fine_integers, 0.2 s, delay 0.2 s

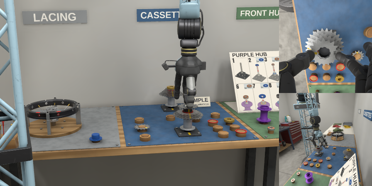R 569 273 131, 0 0 -100, 30 95 0, 49, tips 0 -38 175, 30 96 176, 0 34 178, -30 106 171. Base. Camera -48 -920 489, 32 92 -24, 94 -33 -2
56938,27295,13139,-4734,-31025,11,4894,0,-3806,17540,3034,9577,17579,0,3417,17755,-3034,10641,17134,0,0,0

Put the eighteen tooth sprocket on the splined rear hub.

57061,27399,12719,-4676,-30992,-1,3396,0,-2807,17331,3034,9647,17526,0,1831,17354,-3034,10825,17025,10,0,3
